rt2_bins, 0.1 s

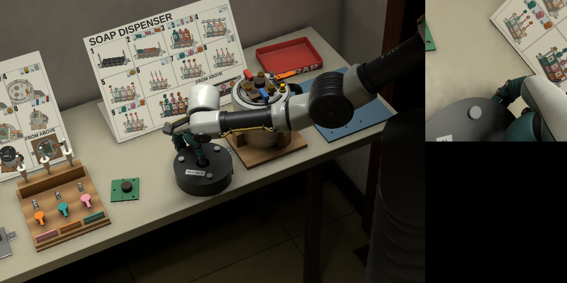R 614 -226 840, -17 13 -98, 76 -62 -21, 69, tips 15 5 125, 24 89 125, 6 89 125, -10 40 65, -21 40 59. Base. Camera 206 1011 2150, 19 -69 -70, -98 -20 -7

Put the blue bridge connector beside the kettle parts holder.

0 128 128 137 129 128 129 73 128 128 128 128 128 128 128 128 128 128 128 128 128 128 128 128 128 128
